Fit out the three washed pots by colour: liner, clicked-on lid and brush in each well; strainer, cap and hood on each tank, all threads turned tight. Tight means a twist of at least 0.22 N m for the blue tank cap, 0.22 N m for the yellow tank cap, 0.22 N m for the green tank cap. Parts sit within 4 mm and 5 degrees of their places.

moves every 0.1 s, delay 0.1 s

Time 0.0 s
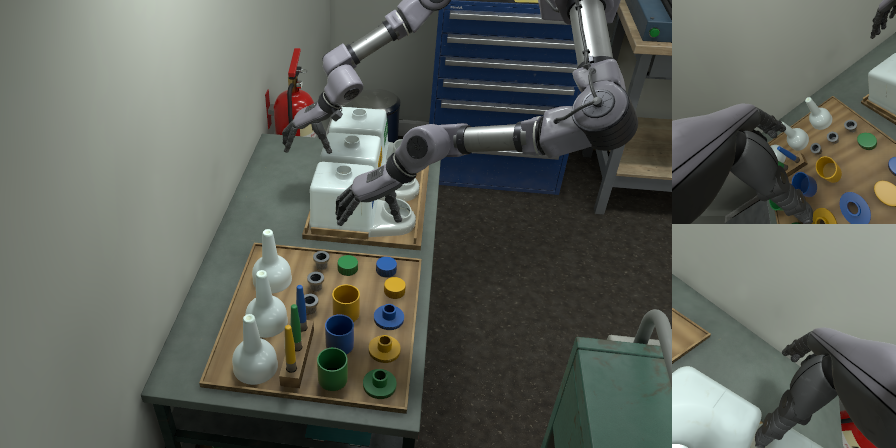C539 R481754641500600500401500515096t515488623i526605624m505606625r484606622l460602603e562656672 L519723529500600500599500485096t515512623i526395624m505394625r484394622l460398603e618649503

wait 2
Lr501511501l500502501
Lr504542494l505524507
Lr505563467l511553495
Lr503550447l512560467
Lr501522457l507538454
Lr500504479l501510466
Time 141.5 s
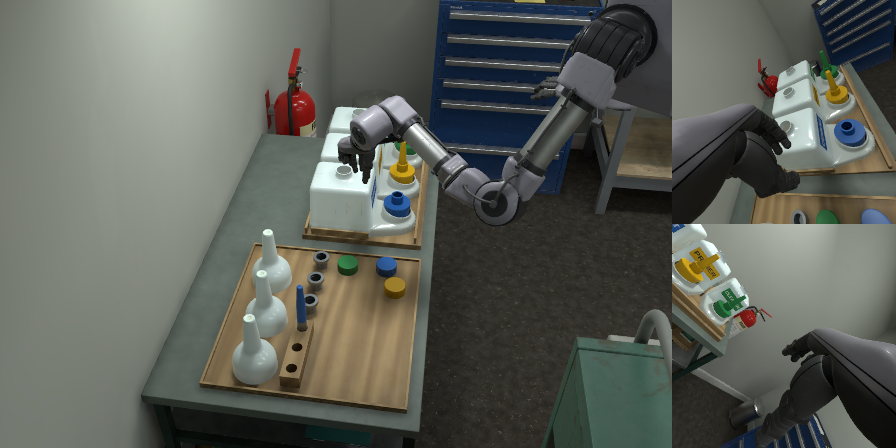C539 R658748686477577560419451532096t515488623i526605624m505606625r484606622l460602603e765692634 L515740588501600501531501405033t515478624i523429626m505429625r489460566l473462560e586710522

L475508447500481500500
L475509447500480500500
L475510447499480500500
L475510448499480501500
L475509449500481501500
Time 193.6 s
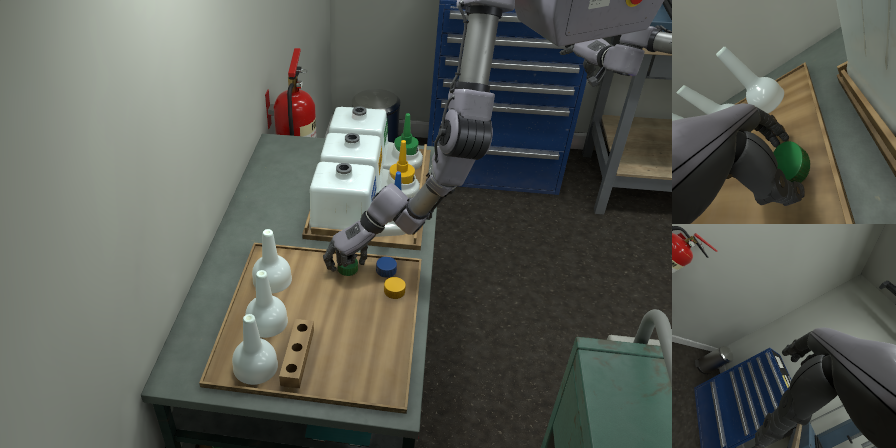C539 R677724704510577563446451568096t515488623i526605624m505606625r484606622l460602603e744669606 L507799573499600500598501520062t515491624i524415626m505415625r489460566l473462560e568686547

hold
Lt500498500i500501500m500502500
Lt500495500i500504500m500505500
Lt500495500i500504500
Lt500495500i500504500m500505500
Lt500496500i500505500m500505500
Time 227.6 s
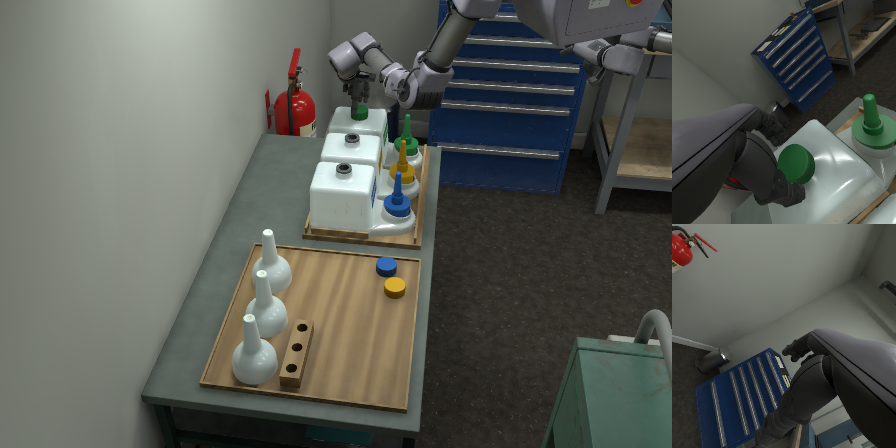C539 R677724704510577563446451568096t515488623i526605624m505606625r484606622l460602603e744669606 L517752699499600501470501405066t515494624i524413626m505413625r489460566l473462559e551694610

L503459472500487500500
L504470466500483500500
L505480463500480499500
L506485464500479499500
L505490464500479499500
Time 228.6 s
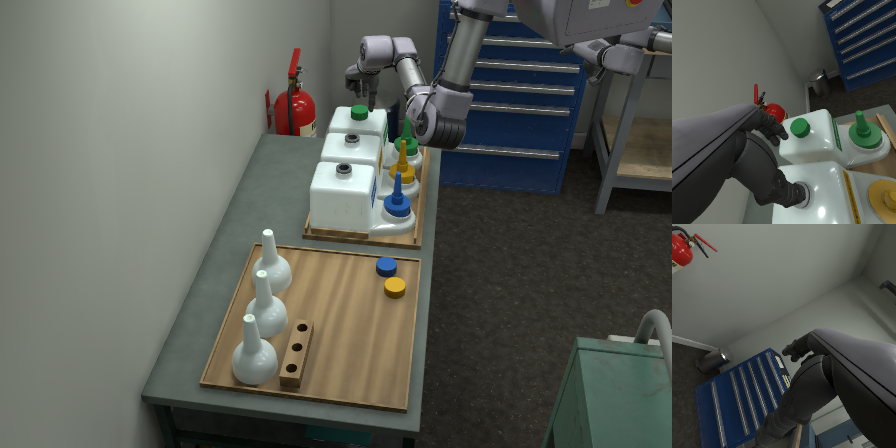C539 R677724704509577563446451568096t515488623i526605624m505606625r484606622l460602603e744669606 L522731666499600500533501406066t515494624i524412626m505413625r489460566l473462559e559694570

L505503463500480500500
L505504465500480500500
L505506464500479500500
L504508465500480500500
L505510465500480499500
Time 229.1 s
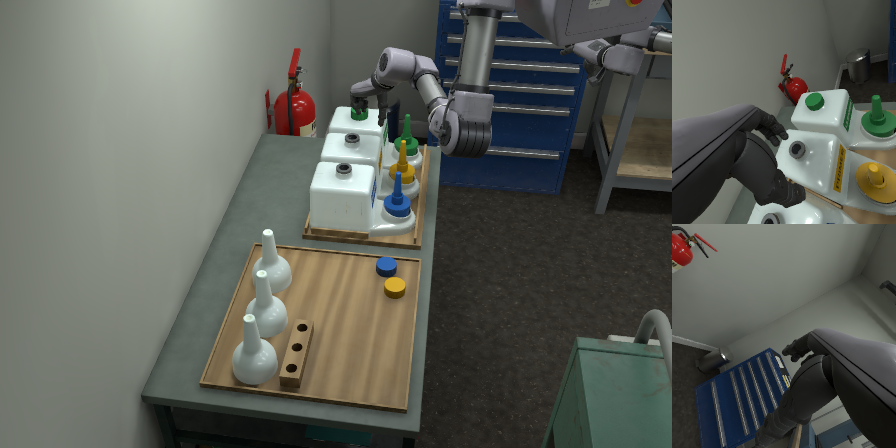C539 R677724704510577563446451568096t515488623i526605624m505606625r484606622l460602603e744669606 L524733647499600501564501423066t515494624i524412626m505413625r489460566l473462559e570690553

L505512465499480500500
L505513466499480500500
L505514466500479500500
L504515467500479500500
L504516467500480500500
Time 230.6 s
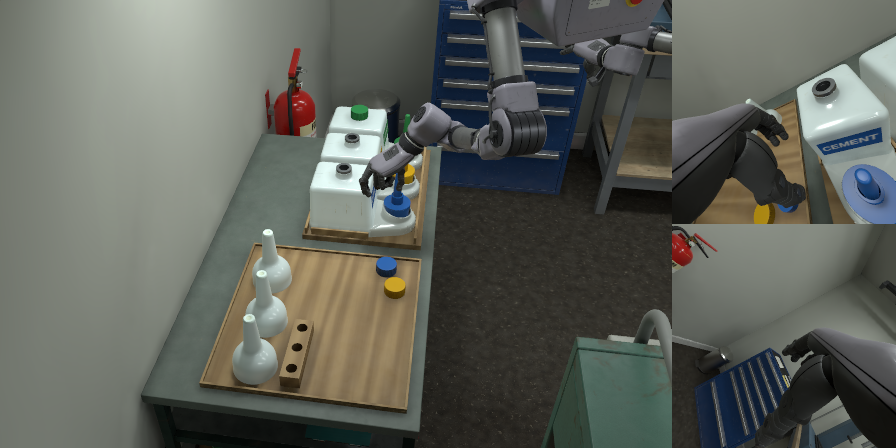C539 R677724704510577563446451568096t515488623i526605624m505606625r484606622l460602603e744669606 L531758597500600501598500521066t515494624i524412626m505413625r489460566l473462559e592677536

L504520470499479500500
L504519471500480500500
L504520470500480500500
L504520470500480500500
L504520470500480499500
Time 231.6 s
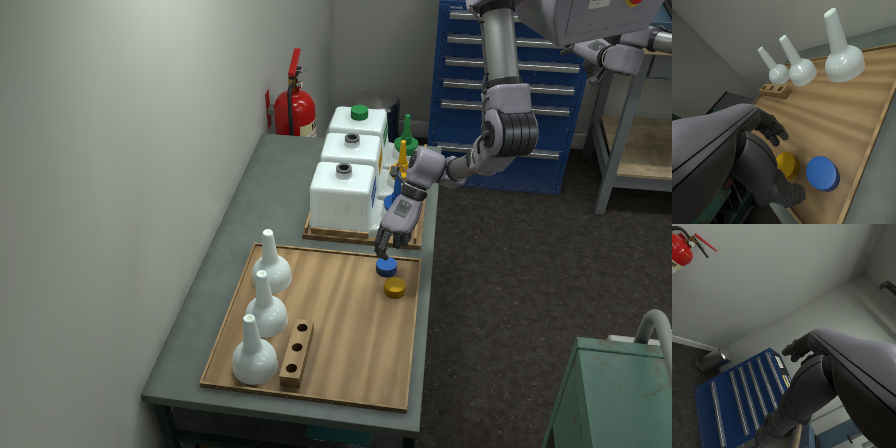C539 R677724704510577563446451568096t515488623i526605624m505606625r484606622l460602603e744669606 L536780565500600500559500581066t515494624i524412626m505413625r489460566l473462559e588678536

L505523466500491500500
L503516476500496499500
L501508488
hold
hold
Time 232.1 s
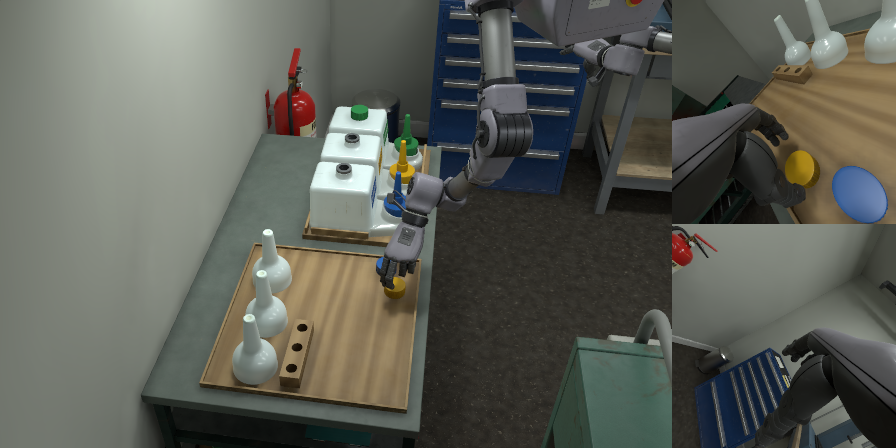C539 R677724704510577563446451568096t515488623i526605624m505606625r484606622l460602603e744669606 L537789552500600501549499587066t515494624i524412626m505413625r489460566l473462559e585678536

hold
hold
hold
L500501501
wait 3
L500506500t500498500i500501500m500502500
L500513500t500497500m500501500
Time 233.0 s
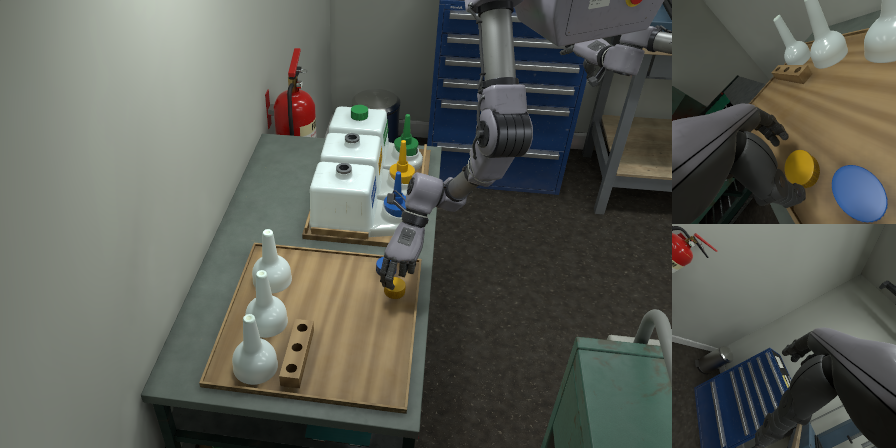C539 R677724704510577563446451568096t515488623i526605624m505606625r484606622l460602603e744669606 L537789552501600500549500587066t515494624i524412626m505413625r489460566l473462559e585678536

L500518500t500490500i500504500m500505500r500500499l500500499
L500519500t500499500i500502500m500501500r500500501l500500501
L500518500l500500501
L501513500r500500501l500500501
L500507500
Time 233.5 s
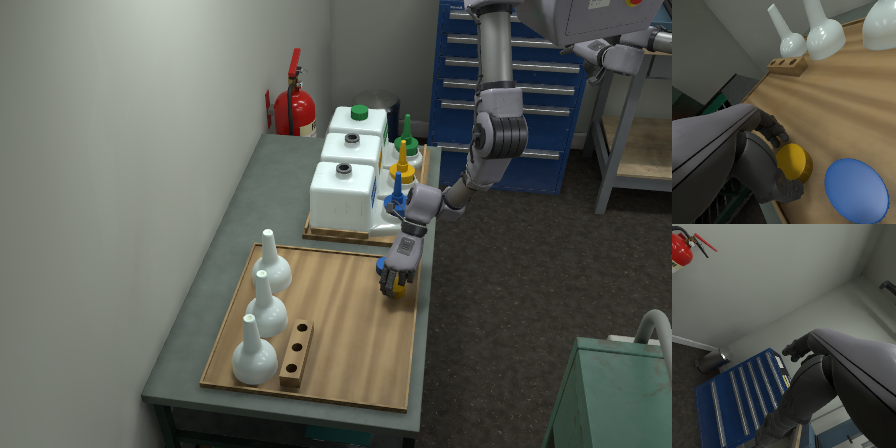C539 R677724704510577563446451568096t515488623i526605624m505606625r484606622l460602603e744669606 L537797552500600500549499587060t515490624i524415626m505415625r489460566l473463560e585683542

L500503500l500500499
hold
hold
Lt500498500i500501500m500502500
Lt500495500i500505500m500505500
Lt500495500
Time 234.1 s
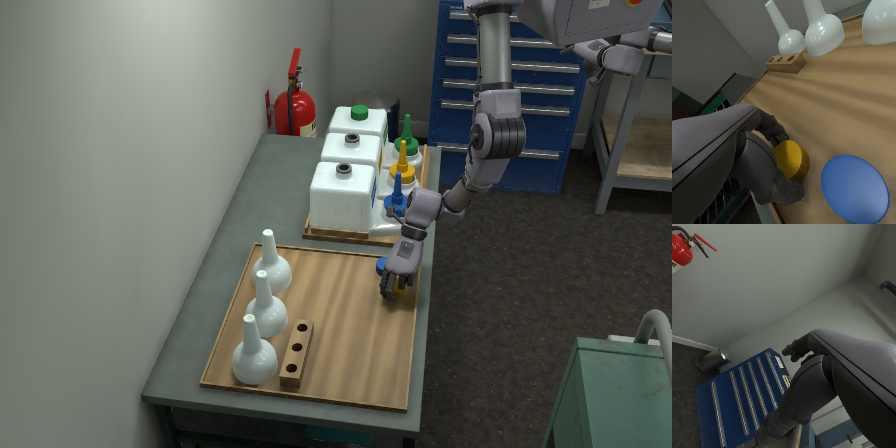C539 R677724704510577563446451568096t515488623i526605624m505606625r484606622l460602603e744669606 L537799552500600500549500587061t515491624i524415626m505415625r489460567l473462559e585684544

Lt500495500i500505500m500505500
Lt500496500i500505500m500505500
Lt500496500i500505500m500505500
Lt500501500i500505500m500502500
Lt500495500i500501500r500500499
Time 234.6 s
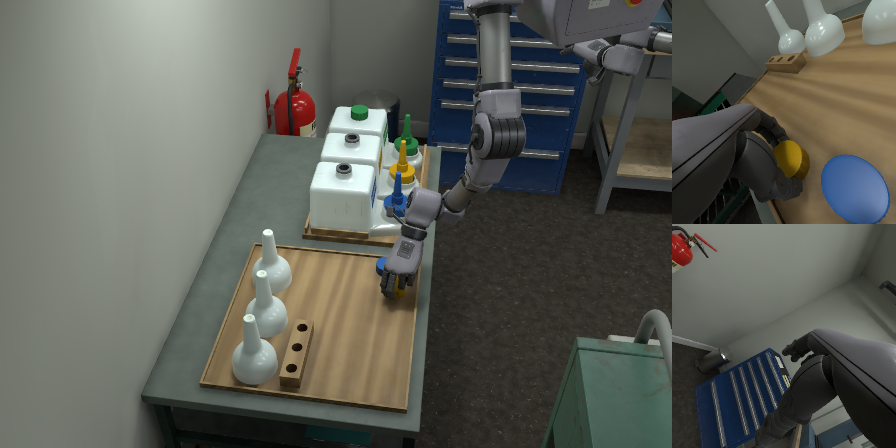C539 R677724704510577563446451568096t515488623i526605624m505606625r484606622l460602603e744669606 L537799552501600500549500587049t515486624i523423626m505423625r489460567l473462559e585684544

Lt501489499i500503499m500503499r500500497l500500498
Lt501483498i500505499m500506499
L500498500t501485498i500507499m500506498r500500497l500500497
L500489501t501485498i499509499m500508498r500500497
L499478502m500509498r500500497l500500498
L498466508500502501500r500500497l500500498
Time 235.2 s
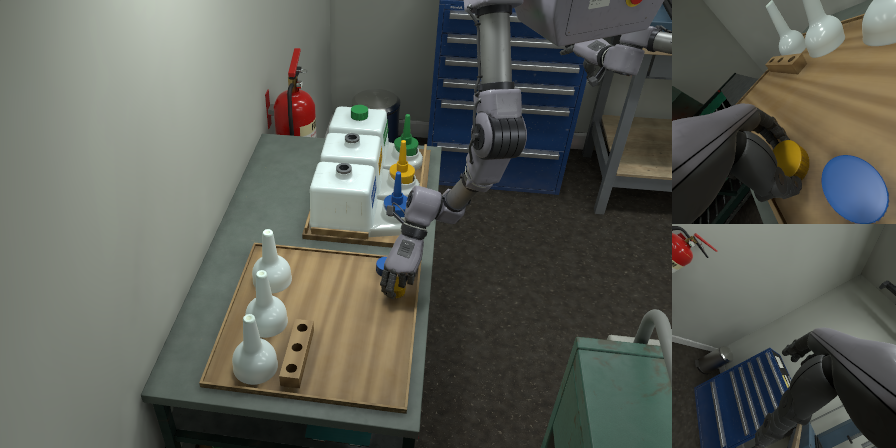C539 R677724704510577563446451568096t515488623i526605624m505606625r484606622l460602603e744669606 L537797552501600500549499587046t515484624i523423625m505423625r489460562l473462556e585683543

L496457516500504501500r500500497l500500498
L494453526500506500500
L492455534500508500500m500507498r500499497l500499498
L491460540500509500500
L490463544500510500500
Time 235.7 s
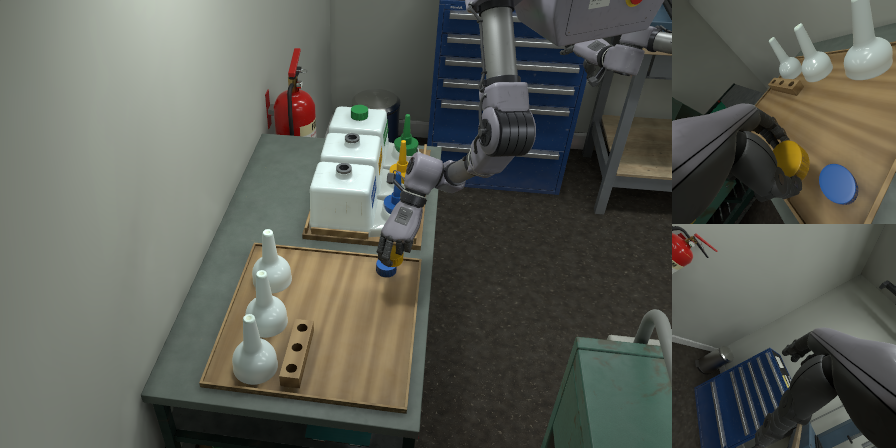C539 R677724704509577563446451568096t515488623i526605624m505606625r484606622l460602603e744669606 L535777562500600500556500583046t515484625i523423625m505423625r488460558l473462554e586675533

L489467547500510500500i499507499r500499499l500499499
L489470548500509500500
L489472550500509500500
L488474550500509500500r500499499l500499499
L488476550500509500500
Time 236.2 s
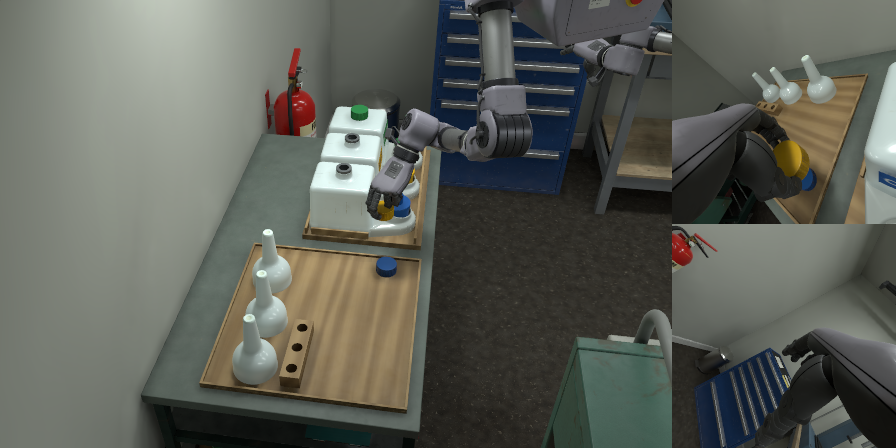C539 R677724704510577563446451568096t515488623i526605624m505606625r484606622l460602603e744669606 L530760585500600500569500572046t515484625i523423625m505423625r488458556l472461552e585680539

L488477552500509500500
L488480554500510500500
L488484554500509500500
L488488553500509500500
L487489555500509501500
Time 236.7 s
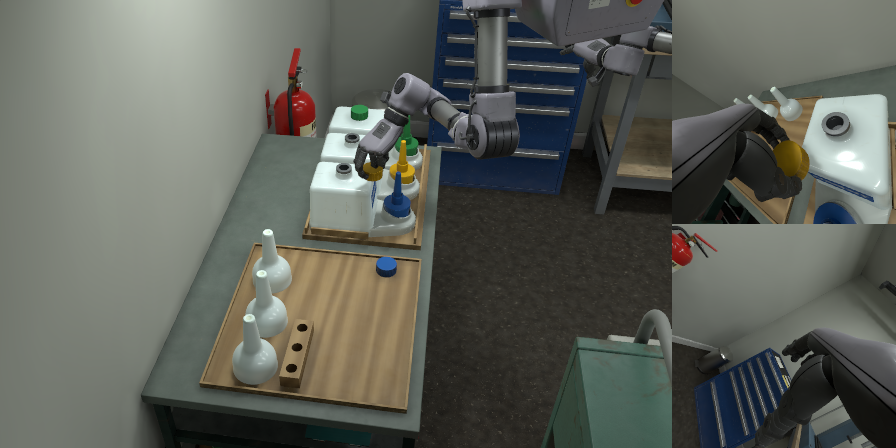C539 R677724704510577563446451568096t515488623i526605624m505606625r484606622l460602603e744669605 L523749612500600500580500560046t515484625i523423625m505423625r488457555l472460551e584692556

L487491555501509501500
L487491555501509500500
L487492554500508500500
L488493550500506500500
L490495541
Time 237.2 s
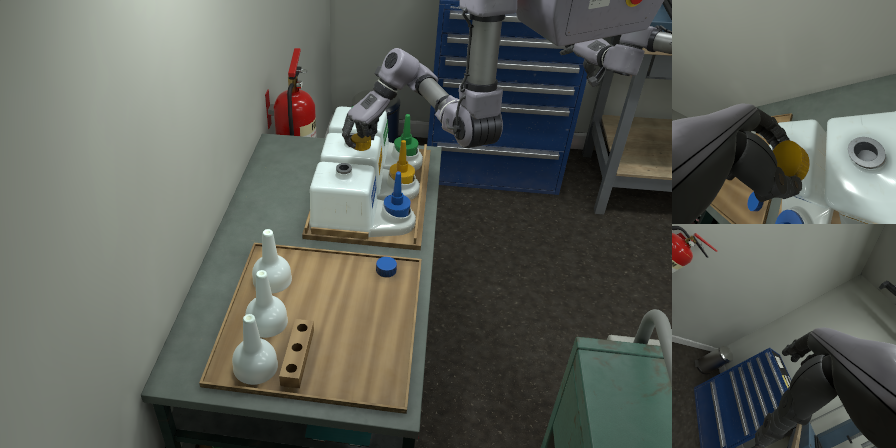C539 R677724704510577563446451568096t515488623i526605624m505606625r484606622l460602603e744669605 L516744640500600500588500547046t515484625i523423625m505423625r488457555l472460551e581699581

L493496528501502500500
L497498513
hold
hold
hold
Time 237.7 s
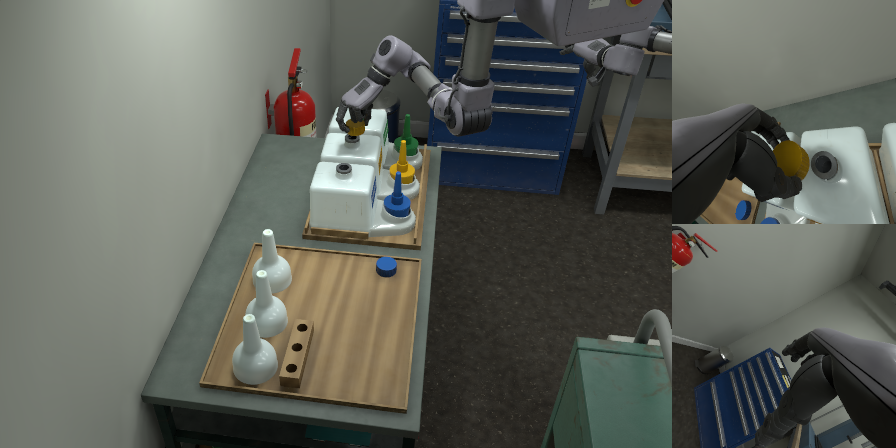C539 R677724704510577563446451568096t515488623i526605624m505606625r484606622l460602603e744669606 L513742653500600500590500544046t515484625i523423625m505423625r488457555l472460551e578700593

L500500500
hold
L499501505
L497502513
L496506520
L495510521
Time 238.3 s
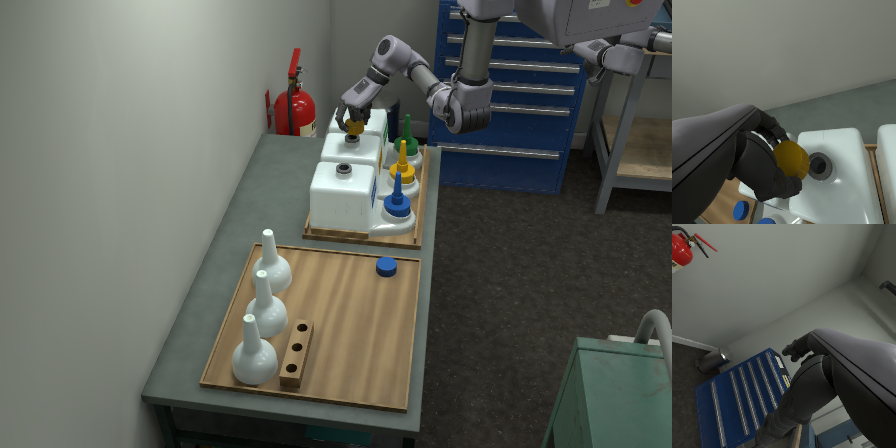C539 R677724704510577563446451568096t515488623i526605624m505606625r484606622l460602603e744669606 L513743656500600500590500544046t515484625i523423625m505423625r488457555l472460551e578700595

L497513516
L499512508
L500511502
L500511500
L500508500
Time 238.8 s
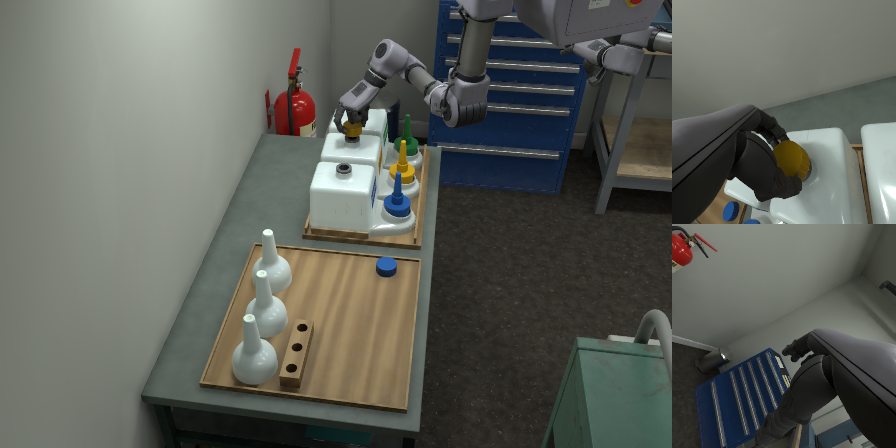C539 R677724704510577563446451568096t515488623i526605624m505606625r484606622l460602603e744669606 L512749661500600500590500544046t515484625i523423625m505423625r488457555l472460551e576700602

L500504500
hold
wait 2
L500501500
L500504500
L500506500
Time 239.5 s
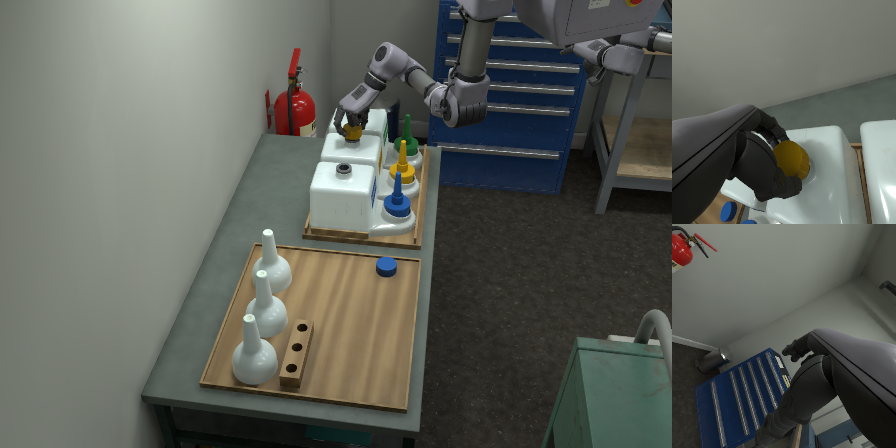C539 R677724704510577563446451568096t515488623i526605624m505606625r484606622l460602603e744669606 L512751661500600500590500544046t515484625i523423625m505423625r488457555l472460551e576700602

L500506500
L500506500
L500506500
L500506500
L500505500
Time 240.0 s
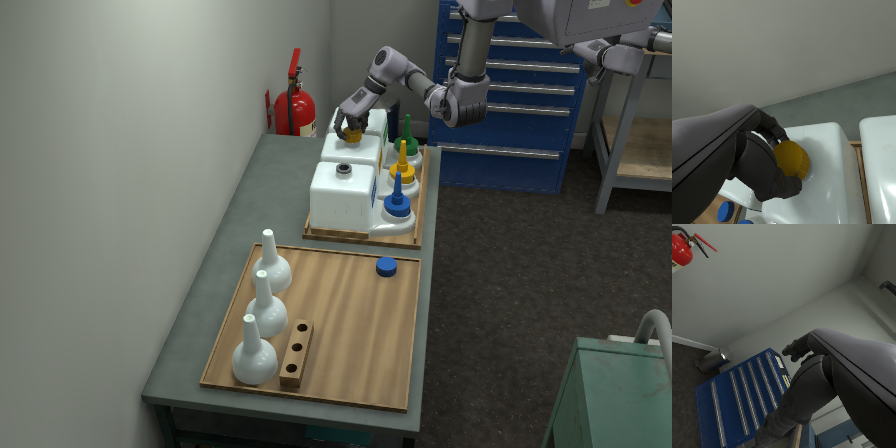C539 R677724704510577563446451568096t515488623i526605624m505606625r484606622l460602603e744669606 L512754661500600500590500544046t515484625i523423625m505423625r488457555l472460551e576700602

L500505500
L500505500
hold
hold
hold
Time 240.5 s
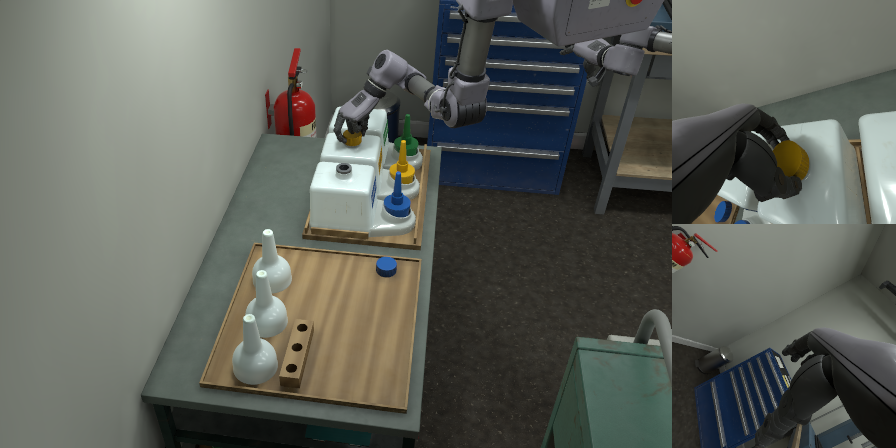C539 R677724704510577563446451568096t515488623i526605624m505606625r484606622l460602603e744669606 L511756661500600500590500544046t515484625i523423625m505423625r488457555l472460551e576700602

hold
L500501500500511500500
L500501500500524500500
L501501499500538500500
L501501500500549500500
L501501499500554500500
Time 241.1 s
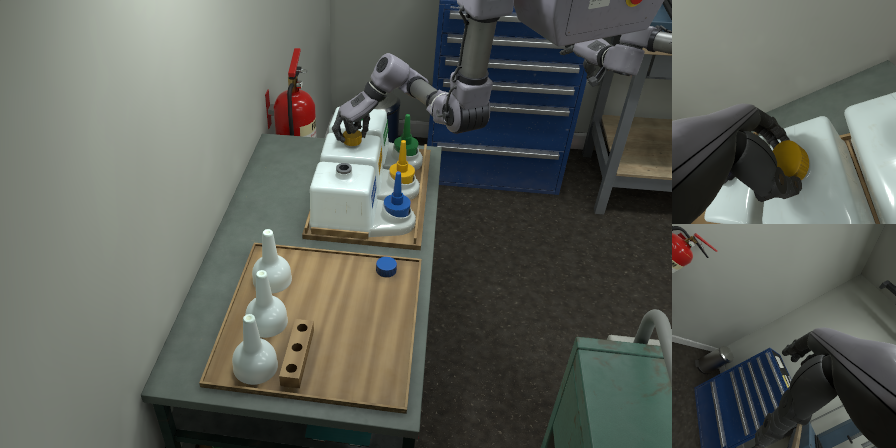C539 R677724704510577563446451568096t515488623i526605624m505606625r484606622l460602603e744669606 L511756661500600500599500515046t515484625i523423625m505423625r488457555l472460551e577700594

L501501499501556500500
L501501499501556500500
L500501499501555500500
L500501499501555500500
L500501499501556500500
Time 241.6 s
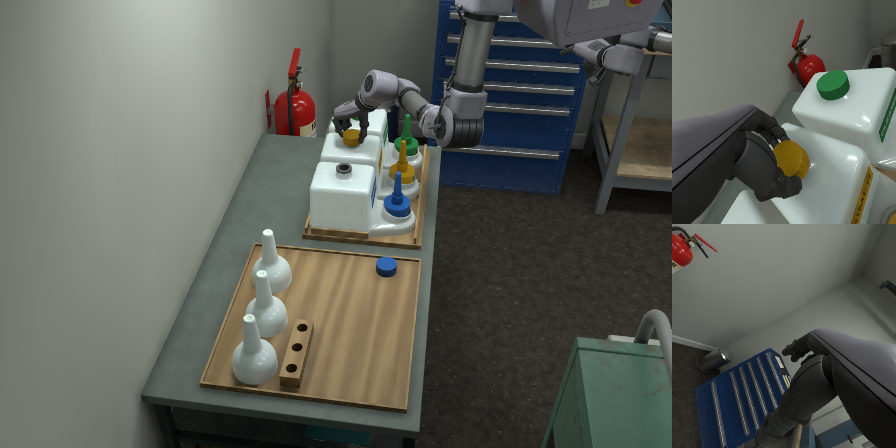C539 R677724704509577563446451568096t515488623i526605624m505606625r484606622l460602603e744668606 L512756661500600499570499428046t515484625i523423625m505423625r488457555l472460551e568697573

L500501499500556500500
L500501498500555499500
L500501498500556499500
L500501498500556499500
L500501499500556499500
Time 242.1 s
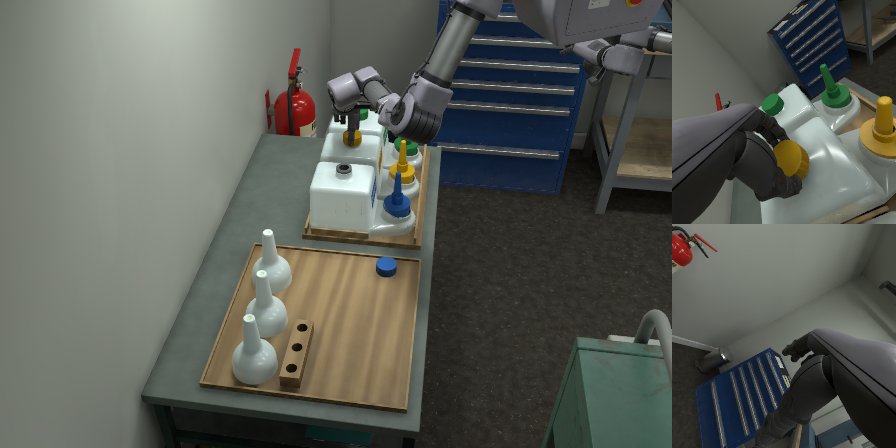C539 R677724704509577563446451568096t515488623i526605624m505606625r484606622l460602603e744669606 L511756661499600499480499402046t515484625i523423625m505423625r488457555l472460551e543688569

L499501499500555499500
L499501499500556499500
L500500499500555499500
L500500499499546499500
L500500499499535499500
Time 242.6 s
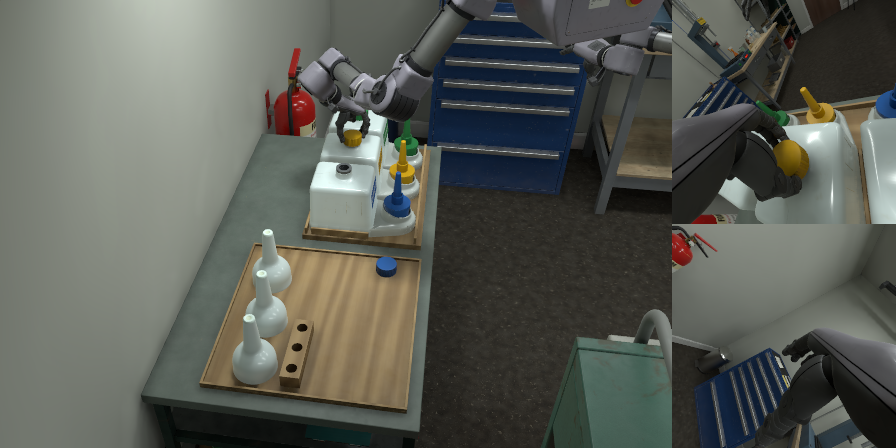C539 R677724704510577563446451568096t515488623i526605624m505606625r484606622l460602603e744669605 L511756661499600501408500461046t515484624i523423625m505422625r488457555l472460551e535688592

L500500499499519499500
L500500499499507500500
hold
hold
Lt501489498i500506499m500506499
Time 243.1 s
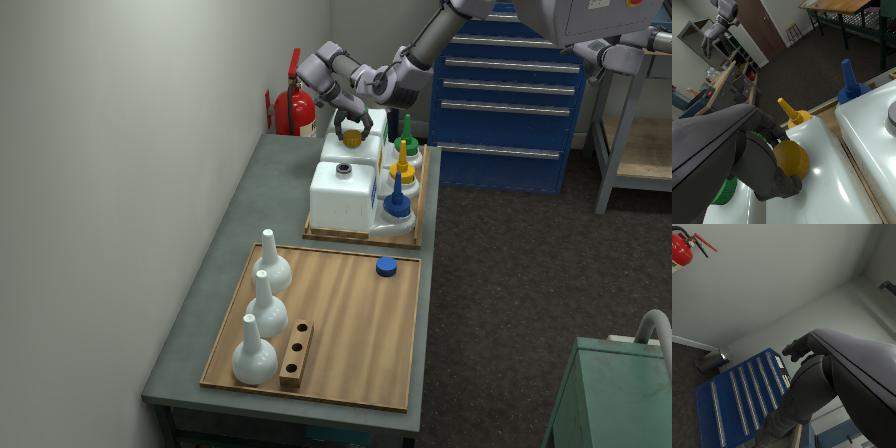C539 R677724704510577563446451568096t515488623i526605624m505606625r484606622l460602603e744669606 L511756661500600500400500492046t515484624i523423625m505423625r488457555l472460551e536688603

L500499500t500496500i500502500m500502500
L500499500500498500500t500501500i500499500m500499500
L500499500500496500500
L500499500500493500500i500499500m500499500
L500500500500490500500t500501500i500499500m500499500
L500500499500484500500t500503500i500497500m500497500
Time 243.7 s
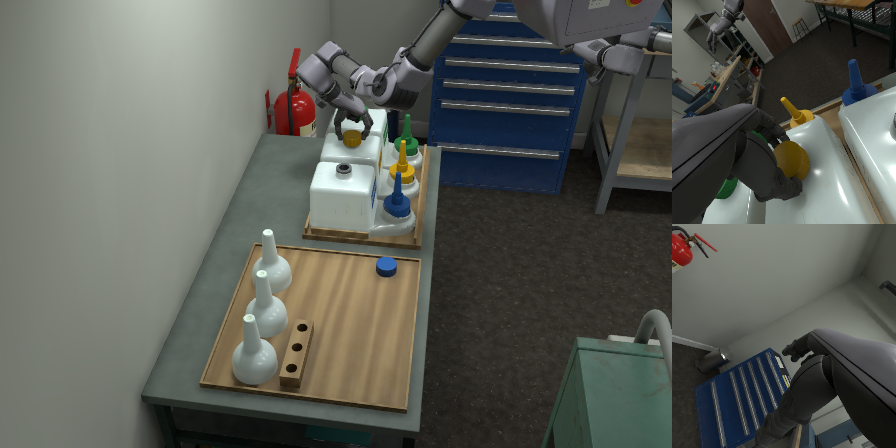C539 R677724704510577563446451568096t515488623i526605624m505606625r484606622l460602603e744669606 L511756661500600500401500485050t515486625i523421625m505421625r488457555l472460551e536688602

L500500499500475500500t500507500i501494500m500494500r500501503l500501502
L500501499500463500500t500505500m500495500r500501505l501502505
L500501500501453500500r500501505l501502506
L501501500501448500500r500501506l500501505
L501500500501447500500r500501505l500500503
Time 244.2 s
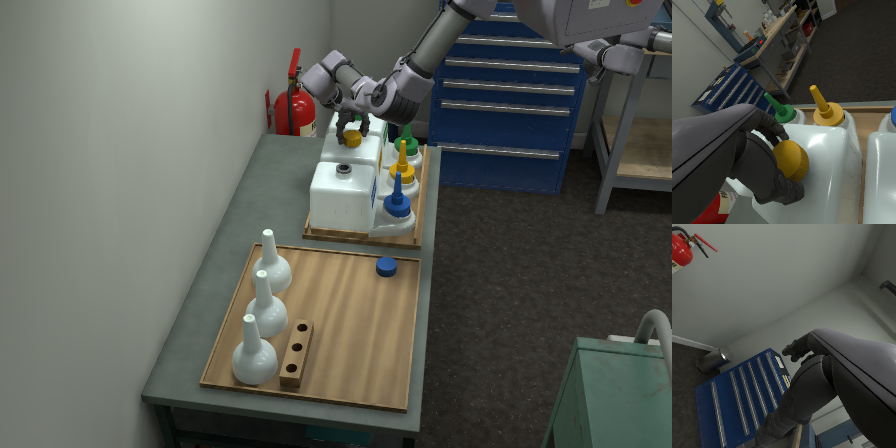C539 R677724704509577563446451568096t515488623i526605624m505606625r484606622l460602603e744669606 L511756661500600499427499432061t514491625i524415625m505415625r488458560l473462556e535687585

L501500500501445500500r500501504l500500502
L501500500501445500500r500501503
L501500501501446501500
L501500501501447501500
L501500501501446501500
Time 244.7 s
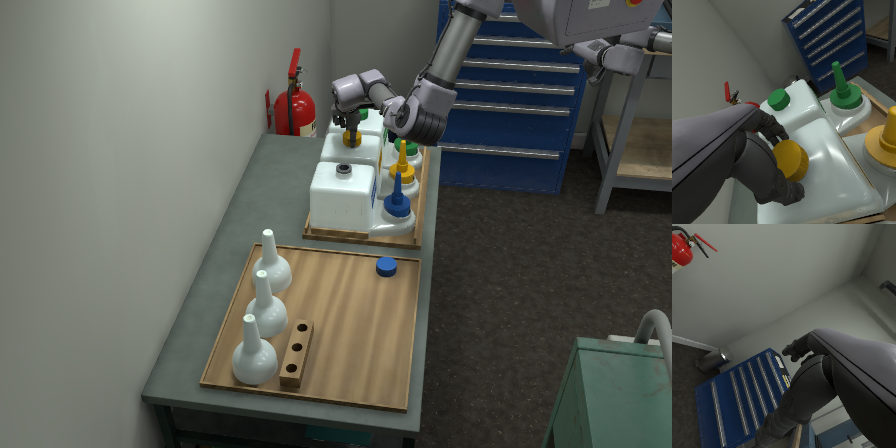C539 R677724704510577563446451568096t515488623i526605624m505606625r484606622l460602603e744669606 L511756661501600499512499401062t514492625i524415625m505415625r489460566l473462559e547690568

L501501501500446501500
L500500502500447502500
L500500502499446502500
L500500501499446501500
L500500501499447501500
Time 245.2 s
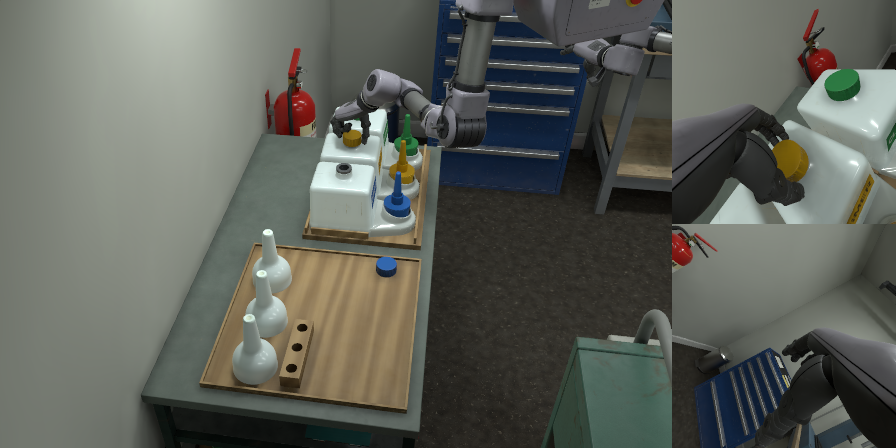C539 R677724704510577563446451568096t515488623i526605624m505606625r484606622l460602603e744669605 L512757661501600500588499452062t514492625i524415625m505415625r489460566l473462559e571698576

L500500501499447501500
L500500501499448501500
L500500501499456501500
L500499501498468501500
L500500500498481500500
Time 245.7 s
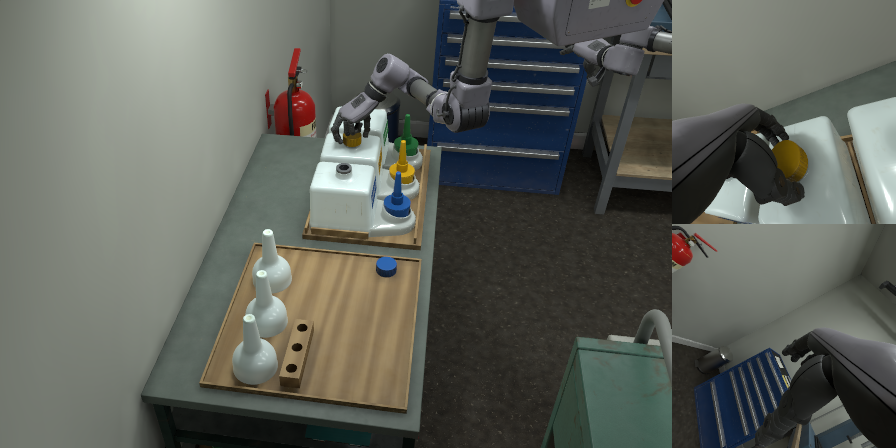C539 R677724704510577563446451568096t515488623i526605624m505606625r484606622l460602603e744669605 L512757661500600501594500534062t514492625i524415625m505415625r489460566l473462559e577700597

hold
hold
hold
Lt501499500i500502500m500502500
Lt501496500i500505500m500505500
hold
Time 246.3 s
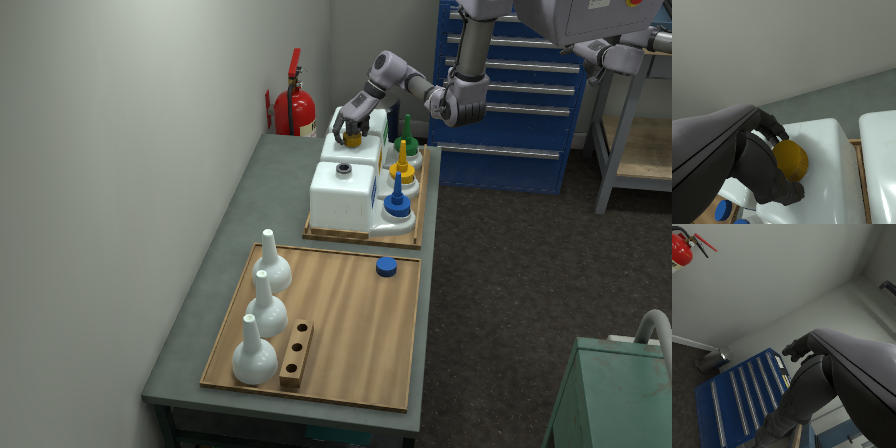C539 R677724704510577563446451568096t515488623i526605624m505606625r484606622l460602603e744669606 L511757661500600500590500544061t515492625i524415625m505415625r489460566l473462559e576700603

Lt500496500i500505500m500505500
Lt500496500i500505500m500505500
Lt500496500i500505500m500505500
Lt500496500i500500499m500499500
Lt500499500i500501500m500501500
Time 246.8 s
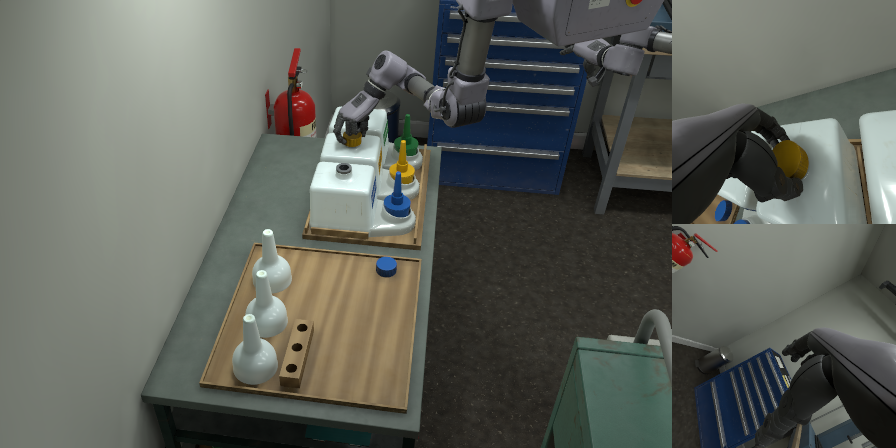C539 R677724704510577563446451568096t515488623i526605624m505606625r484606622l460602603e744669606 L511757661500600500590500544049t515486625i523422625m505422626r489460566l473462559e576700603

Lt501485498i499508499m500508498r500500498l500500499
Lt502470492i499517497m500517495r500500497l500500497
L501500500500502500500t503460487i498522495m500521493r500500497
L501500500500511500500r500500497
L500500500500523500500t503461487i498523495m500523493r500500497l500500498
L500500499500538500500r500500497l500500498
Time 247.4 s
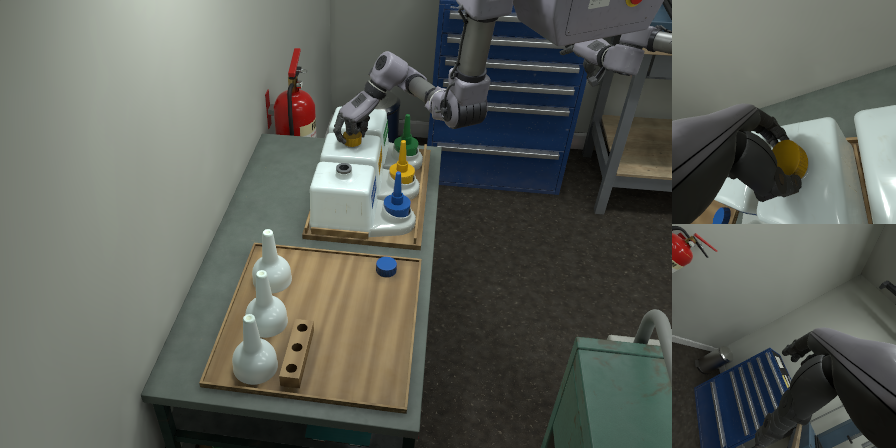C539 R677724704510577563446451568096t515488623i526605624m505606625r484606622l460602603e744669606 L512757662500600500593500535044t515482624i523423625m505423625r489460562l473462556e577700601

L500500498501549500500r500500497l500500498
L501500498501554500500t504460486r500499497l500499498
L500500498500556500500
L500500498500555500500
L500500498501556500500r500499498l500499498
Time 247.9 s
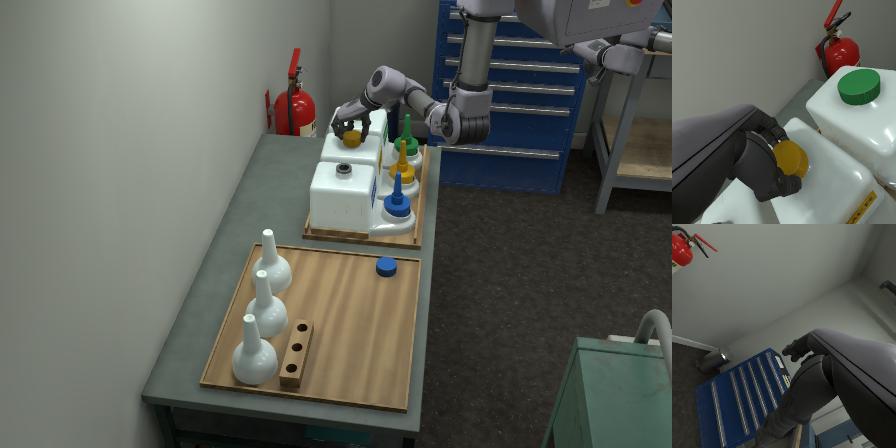C539 R677724704509577563446451568096t515488623i526605624m505606625r484606622l460602603e744669606 L512757661500600499588500452044t515483624i523424625m505424625r488459558l473461553e575699581

L500500498501557500500
L499500499500555500500
L499500499500556499500r500499499l500499499
L499500499500556499500
L499500499500555499500
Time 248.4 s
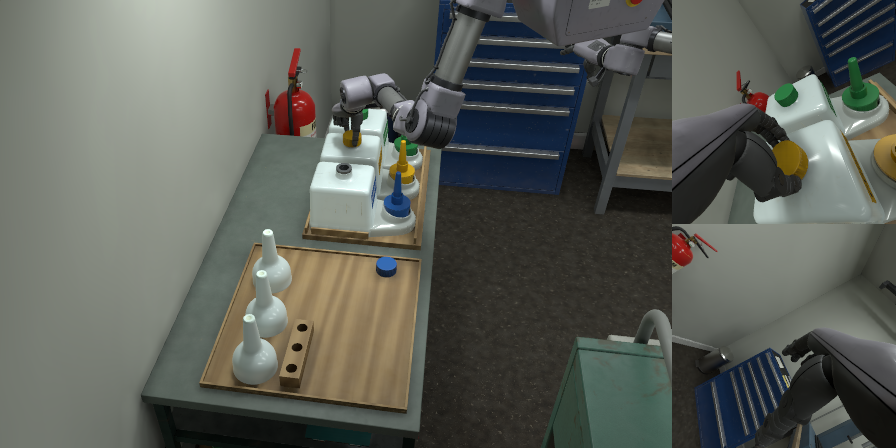C539 R677724704509577563446451568096t515488623i526605624m505606625r484606622l460602603e744668606 L512757661500600499509500400044t515483624i523424625m505424625r488458556l472460551e553692568

L499500499500556499500
L499500499500555499500
L498500500500555499500
L498500500500556499500
L499500500500555499500
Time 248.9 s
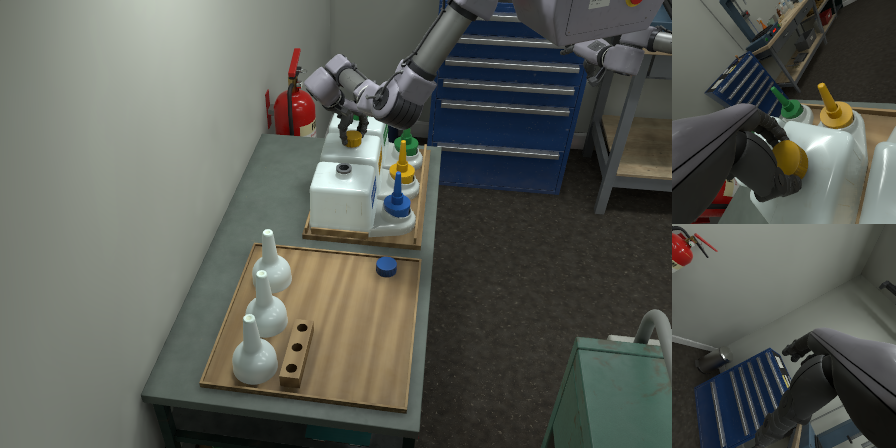C539 R677724703510577563446451568096t515488623i526605624m505606625r484606622l460602603e744669606 L512757661500600500423500436044t515483624i523424625m505424625r488457556l472460551e535687581

L499499501500546500500
L499499501499534500500
L500499500499519500500
Lt504463488i498520495m500520493
Lt503471492i499516497m500516495r500499500
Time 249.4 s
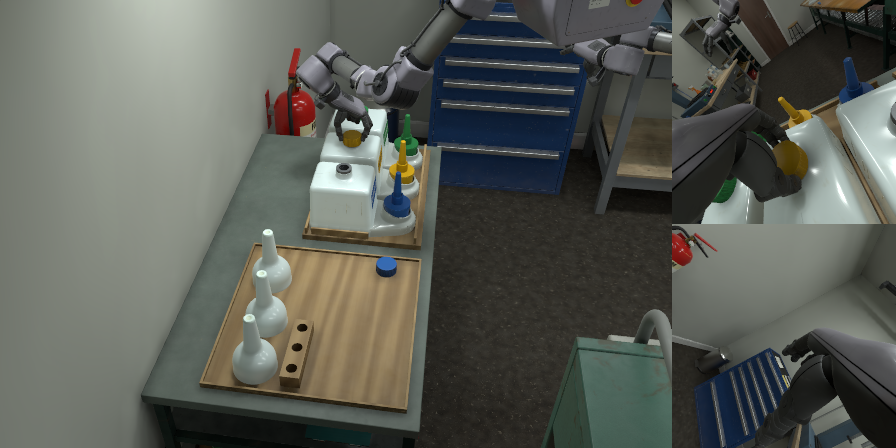C539 R677724704510577563446451568096t515488623i526605624m505606625r484606622l460602603e744669605 L511757661500600501400500491044t515483624i523424625m505424625r488457556l472460551e536688603

hold
Lt504467490i499518496m500518494
Lt503477495i499512498m500512497
Lt501492499i500504499m500504499
Lt499500500i500499500m500499500
L499498500500498500500t499500500
L500498500500496500500t499500500i500499500m500499500
L500499500500494500500t501500500i500499500m500499500
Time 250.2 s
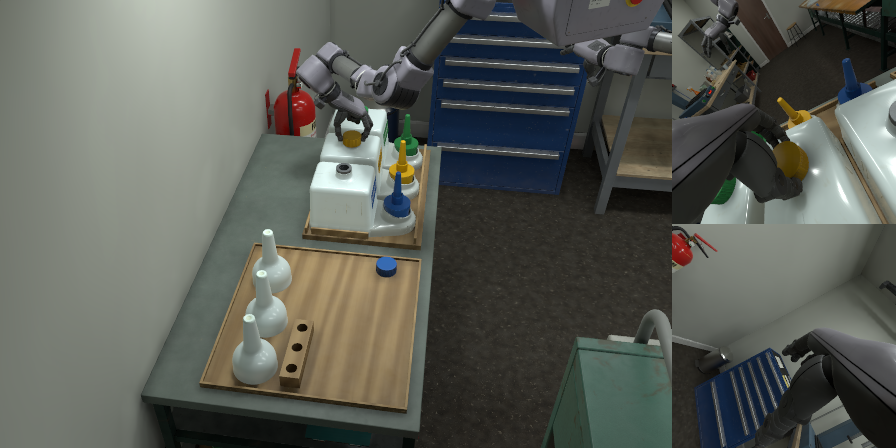C539 R677724704510577563446451568096t515488623i526605624m505606625r484606622l460602603e744669606 L511757661500600500400500491049t515486624i523423625m505422626r488457556l472460551e536688603

L500500500500490500500t501502500i500497500m500497500
L500500500500483500500t501506500i501494500m500494500r500502503l500501502
L500501499500475500500t500508500i501492500m500492500r500501505l500501504
L500501499500463500500t500504500i500495500m500495500r500501505l500501505
L500501499500453500500i500499500m500499500r500501506l500501505
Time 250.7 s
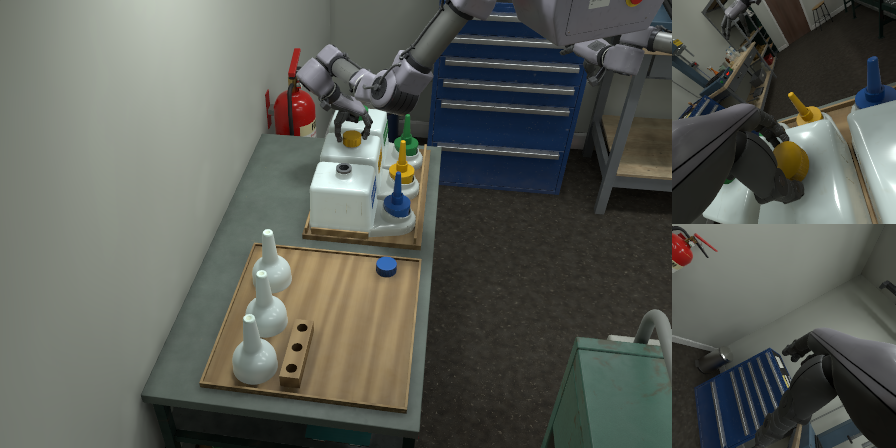C539 R677724704510577563446451568096t515488623i526605624m505606625r484606622l460602603e744669606 L511757661500600500406500466060t515491625i524417625m505416626r488458558l472461553e535688595

L501500499501447500500t500499500l500501504
L501500500501446500500t500499500r500502504l500501503
L501500500501447500500t500499500l500501502
L501501501501446500500
L501501500501447501500r500500501
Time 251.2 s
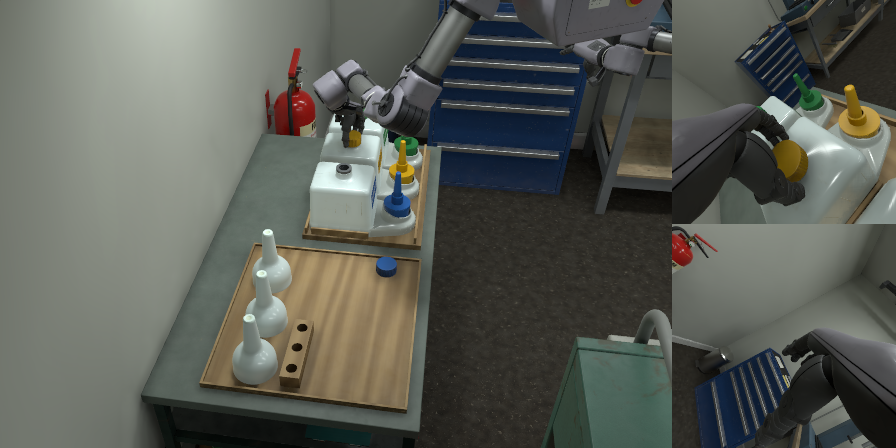C539 R677724704509577563446451568096t515488623i526605624m505606625r484606622l460602603e744669606 L511757661500600499466499406062t515492624i524415625m505415626r489460565l473462559e540687572

L501500501501447501500
L501500501500446501500
L501500501500446501500
L500500501500447502500
L500501501499447502500
